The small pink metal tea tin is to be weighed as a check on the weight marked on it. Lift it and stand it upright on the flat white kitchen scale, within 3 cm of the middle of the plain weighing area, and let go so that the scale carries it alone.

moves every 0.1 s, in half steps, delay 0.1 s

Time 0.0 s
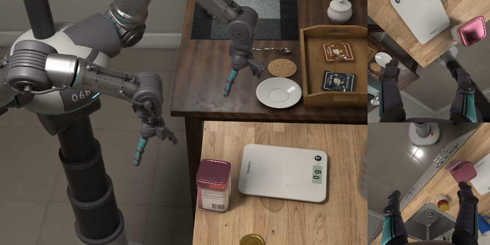C546 R470748467500600500577500564083t500450596i508549597m492549597e418686466 L520747517500600500423500436083t500550596i508451597m492451597e475674531

hold
L502506498493508504500
L505516493483518508500
L508532488469532515500
L509546484456542522500
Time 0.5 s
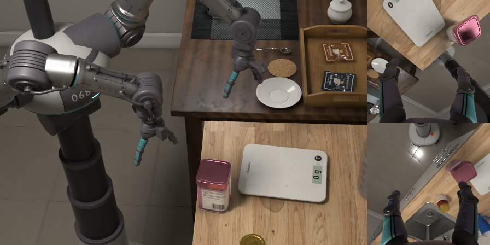C546 R470748467500600500577500564083t500450596i508549597m492549597e418686466 L520751516493599488416487448083t500550596i508451597m492451597e482676538

L508556480446546525500
L503562479440546526500
L495568479435540521500
L486576476431532514500
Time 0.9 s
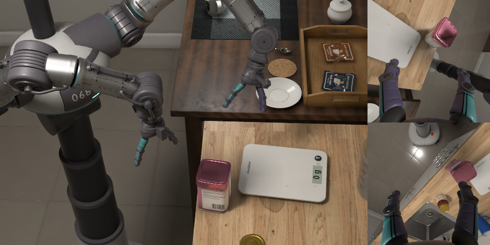C546 R470748467500600500577500564083t500450596i508549597m492549597e418686466 L521762511469585458410460485083t500550596i508451597m492451597e496687551

L476580477429522502500
L466584479429514487500
L461580482437506475500
Re500500500 L458570487445500467500e496584538
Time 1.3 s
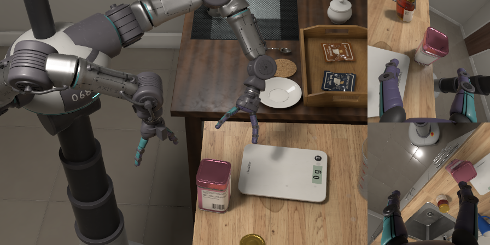C546 R470748467500600500577500564083t500450596i508549597m492549597e418686466 L514782505463553424408467522083t500550596i508451597m492451597e506719568

Re500500500 L457562489454496461500e495564515
L463552490465496465500
L470538495477500472500
L483520498488500484500
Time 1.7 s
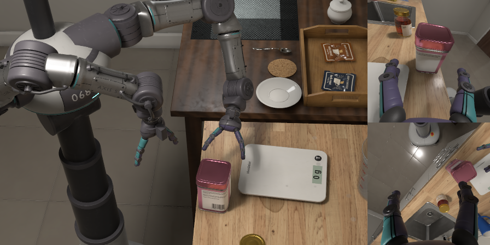C546 R470748467500600500577500564083t500450596i508549597m492549597e418686466 L507792503475539411403495525083t500550596i508451597m492451597e505728570

L494506499
hold
L498500500
L498502498
L496508484500502500500
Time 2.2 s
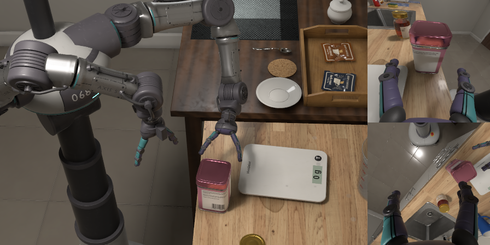C546 R470748467500600500577500564083t500450596i508549597m492549597e418686466 L506793503477537410403500525083t500550596i508451597m492451597e505731570

L493516469
L488520456
L486518446
L486514448
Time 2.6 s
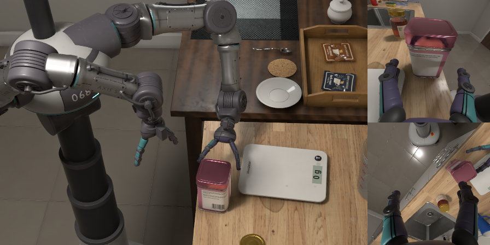C546 R470748467500600500577500564083t500450596i508549597m492549597e418686466 L504797495476537410403500526083t500550596i508451597m492451597e507735562

L488512458t500498500i500502500m500502500
L491508469t500495500i500505500m500505500
L493504479t500492500i500508500m500508500
Lt500490500i500510500m500510500
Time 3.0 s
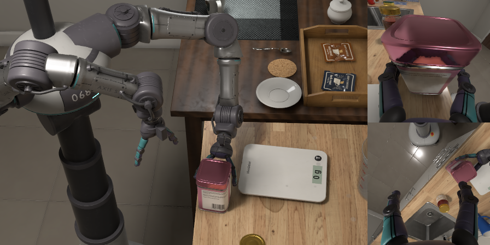C546 R470748467500600500577500564083t500450596i508549597m492549597e418686466 L502799487476537410403500525081t500547596i508454597m492454597e508738556

L499500496t500489500i500511500m500511500
Lt500491500i500499500m500499500
Lt500492502i500507501m500507501
Lt500480502i500516502m500516502
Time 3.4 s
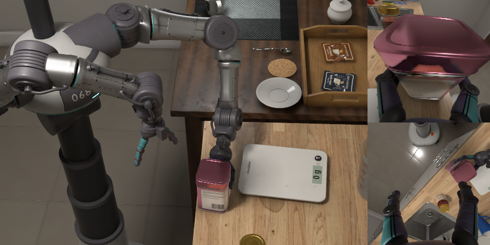C546 R470748467500600500577500564083t500450596i508549597m492549597e418686466 L502799486476537410403500525070t500541596i508460597m492460597e508738556

Lt500472499i500528500m500528500
L500498500i500526500m500526500
L498496500t500470496i500527498m500527498
L500490500
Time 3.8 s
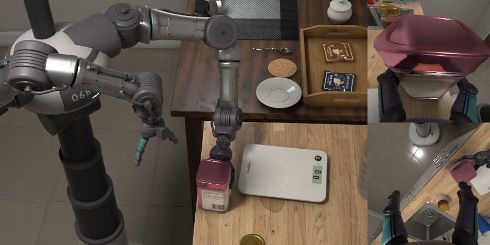C546 R470748467500600500577500564083t500450596i508549597m492549597e418686466 L502799486476537410403500525068t500540597i508460597m492461597e508738556

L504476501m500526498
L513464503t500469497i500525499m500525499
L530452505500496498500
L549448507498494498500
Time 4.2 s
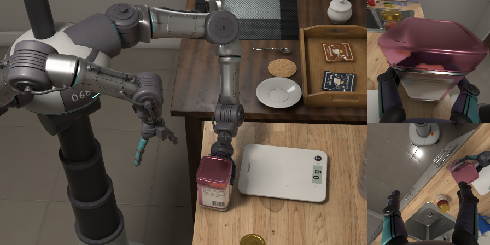C546 R470748467500600500577500564083t500450596i508549597m492549597e418686466 L503795486476537410403500525068t500540596i508461597m492461597e508735558

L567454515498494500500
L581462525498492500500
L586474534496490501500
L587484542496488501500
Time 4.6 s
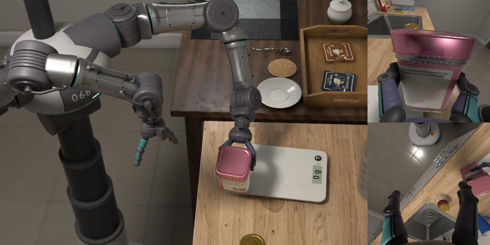C546 R470748467500600500577500564083t500450596i508549597m492549597e418686466 L517785489481536409402501520068t500540596i508461597m492461597e508728561

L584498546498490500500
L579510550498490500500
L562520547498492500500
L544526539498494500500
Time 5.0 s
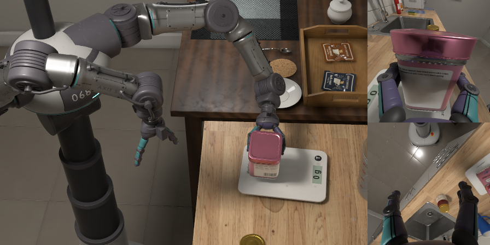C546 R470748467500600500577500564083t500450596i508549597m492549597e418686466 L536785499488534407401500513068t500540596i508461597m492461597e508730560

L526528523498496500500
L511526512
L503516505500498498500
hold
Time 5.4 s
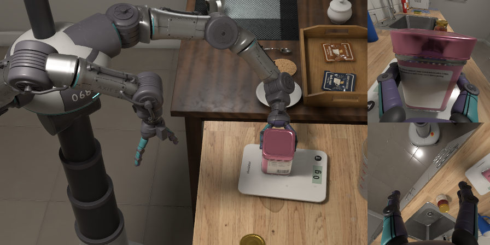C546 R470748467500600500577500564083t500450596i508549597m492549597e418686466 L542791505491533406400500510068t500540596i508461597m492461597e508738556

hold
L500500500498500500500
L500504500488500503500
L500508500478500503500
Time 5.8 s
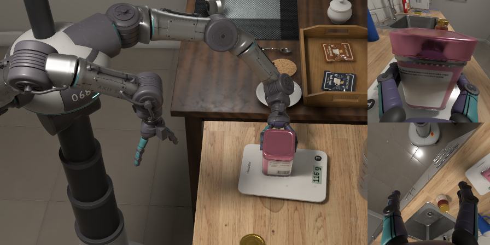C546 R470748467500600500577500564083t500450596i508549597m492549597e418686466 L542791505491532406400500509068t500540596i508461597m492461597e507739555

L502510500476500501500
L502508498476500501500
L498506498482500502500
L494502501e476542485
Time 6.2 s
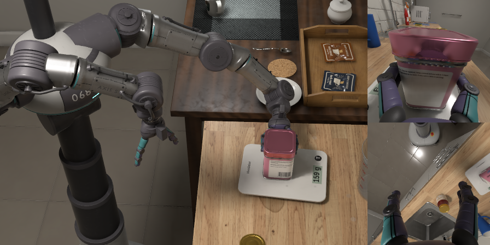C546 R470748467500600500577500564083t500450596i508549597m492549597e418686466 L543793505491514401400500509068t500540596i508461597m492461597e501756549

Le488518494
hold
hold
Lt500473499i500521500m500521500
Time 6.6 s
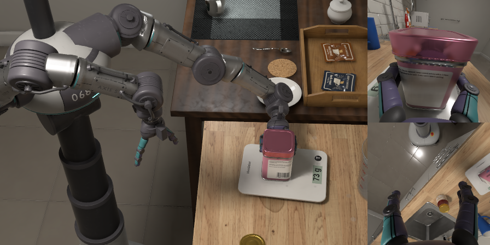C546 R470748467500600500577500564083t500450596i508549597m492549597e418686466 L542793505491512401400500509068t500540596i508461597m492461597e499758548

Lt500488501i500509501m500509501
Lt500501500i500499500m500499500
hold
Li500499500m500499500
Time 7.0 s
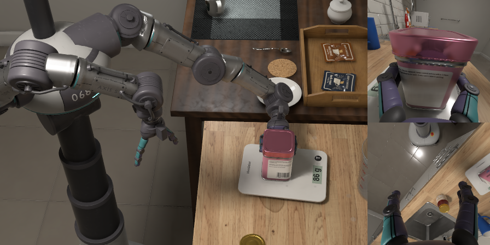C546 R470748467500600500577500564083t500450596i508549597m492549597e418686466 L542793505491513401400500509071t500542596i508460597m492460597e499758548

Lt500500501
Lt500501500i500498500m500498500
L500500500t500506500i500495500m500495500
Lt500505499i500495500
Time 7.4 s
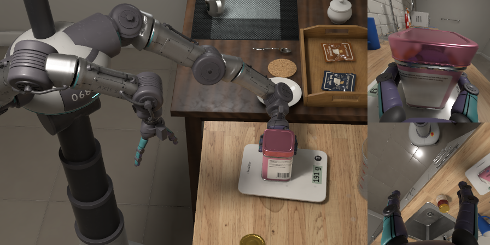C546 R470748467500600500577500564083t500450596i508549597m492549597e418686466 L542793505491513401400500509073t500543596i508459597m492459597e499758548

Lt500503500i500497500m500497500
Lt500499500
Lt500499500
hold
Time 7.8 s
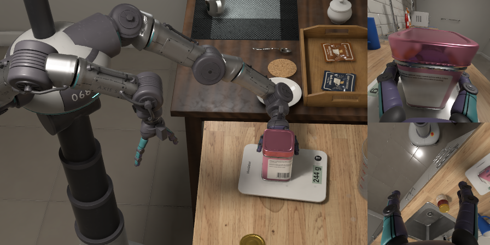C546 R470748467500600500577500564083t500450596i508549597m492549597e418686466 L542793505491513401400500509082t500547596i508454597m492454597e499758548

hold
L502496518t500503500i500497500m500497500e511484514
L503490538e517474529
L505482558t500503500i500497500m500497500e518468541
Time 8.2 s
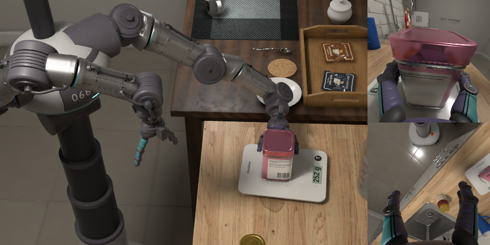C546 R470748467500600500577500564083t500450596i508549597m492549597e418686466 L543793508491513401400500509083t500548596i508453597m492453597e501755551

L506472570500502500500
L507458576502506500500
L506446572502510500500
L505448556502512500500
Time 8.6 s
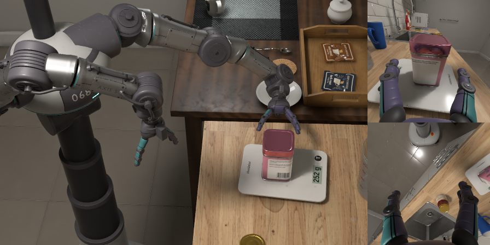C546 R470748467500600500577500564083t500450596i508549597m492549597e418686466 L544787521489513401401500511083t500550596i508450597m492450597e503749558

L503458538502512500500e495506507
L501474520e498512500
L497492507500502500500
L498498500
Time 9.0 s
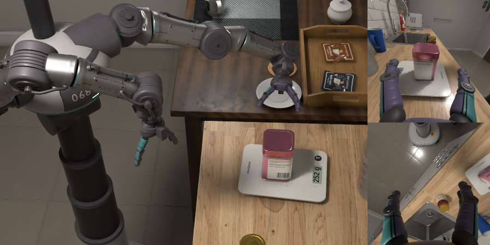C546 R470748467500600500577500564083t500450596i508549597m492549597e418685466 L545778530482514403402500518083t500550596i508451597m492451597e503748561

hold
hold
hold
hold
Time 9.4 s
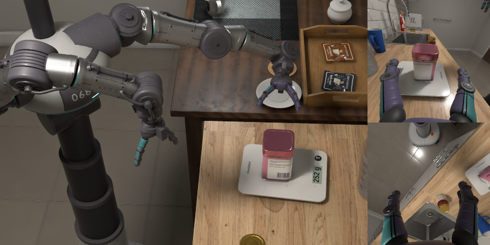C546 R470748467500600500577500564083t500450596i508549597m492549597e418686466 L544778530482514403402500519083t500550596i508451597m492451597e503748562

hold
hold
hold
hold
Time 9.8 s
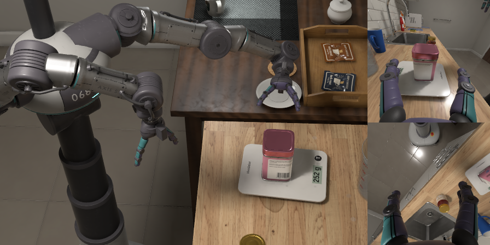C546 R470748467500600500577500564083t500450596i508549597m492549597e418686466 L544778530482514403402500519083t500550596i508451597m492451597e503748562

hold
hold
hold
hold
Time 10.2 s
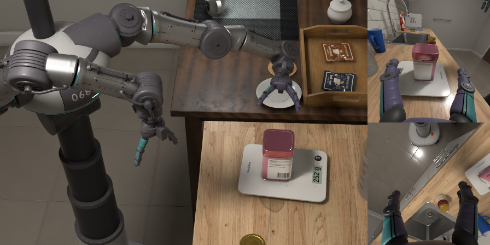C546 R470748467500600500577500564083t500450596i508549597m492549597e418686466 L544778530482514403402500519083t500550596i508451597m492451597e503748562

done
